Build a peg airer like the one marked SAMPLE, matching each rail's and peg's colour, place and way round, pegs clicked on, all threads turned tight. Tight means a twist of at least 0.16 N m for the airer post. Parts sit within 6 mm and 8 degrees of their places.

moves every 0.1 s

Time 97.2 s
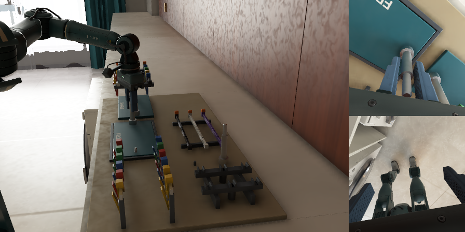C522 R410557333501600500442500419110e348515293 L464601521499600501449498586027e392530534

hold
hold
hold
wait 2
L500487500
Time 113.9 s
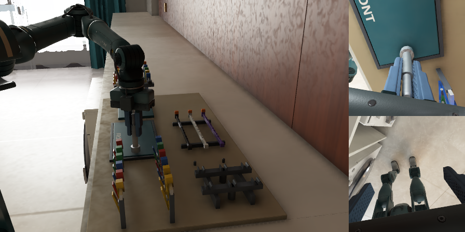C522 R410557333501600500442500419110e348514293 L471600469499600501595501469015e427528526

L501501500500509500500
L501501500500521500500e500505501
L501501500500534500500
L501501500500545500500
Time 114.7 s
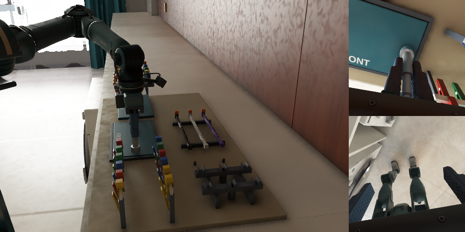C522 R410557333501600500442500419110e348514293 L471600469500600501511501401015e427528526

L501500500500552500500
L501500500500553500500
L501500500500552500500e500503500
L501500500500552500500
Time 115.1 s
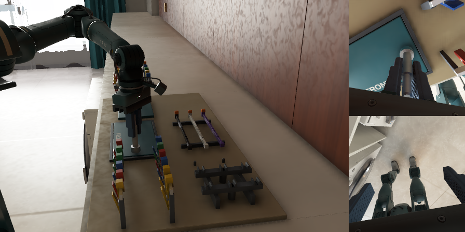C522 R410557333501600500442500419110e347514293 L471601469500600501439501421015e427528526

L501500500500553500500
L501500500500553500500
L501500500500553500500
L501500500500552500500
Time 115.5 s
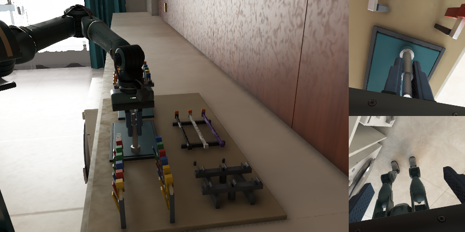C522 R410557333501600500442500419110e348514293 L471601469499600501401500488015e427528526

L501500499500552500500
L501500499500553500500e501503500
L501500500500553500500
L501500500500552500500
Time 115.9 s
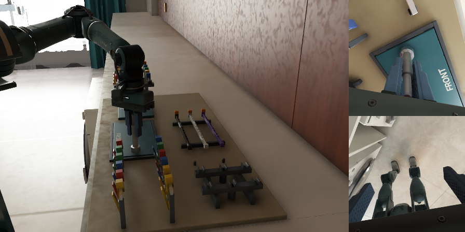C522 R410557333501600500442500419110e348514293 L471601469499600501421499561015e427528526

L501500500500552500500
L501500500500552500500
L501500500500553500500
L501500500500553500500
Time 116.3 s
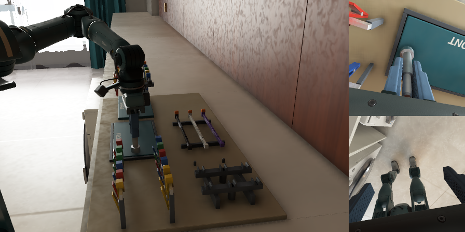C522 R410557333501600500442500419110e348514293 L471601469499600501476499597015e427528526

L501500500500553500500e500504501
L501500500500552500500
L501500500500545500500
L501500500500535500500
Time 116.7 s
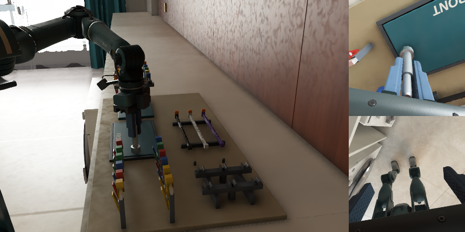C522 R410557333501600500442500419110e348514293 L471601469499600501553499585015e427529526

L501500500500522500500
L501500500500509500500
hold
hold
